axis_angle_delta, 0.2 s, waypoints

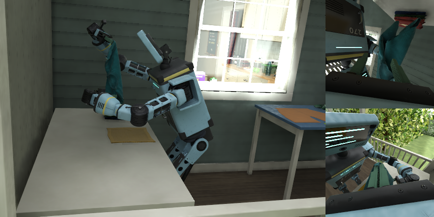R 457 -58 1404, -53 78 -32, 72 62 30, 2. L 472 93 1088, -63 -76 -14, 77 -64 0, 61. Base. Camera 639 1944 1514, -26 -93 -26, -97 25 8

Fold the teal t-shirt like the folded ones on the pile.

right position: 0.0 0.0 0.0; gripper: 0.0
left position: 0.0 0.0 0.0
base: 0.0 0.0 0.0
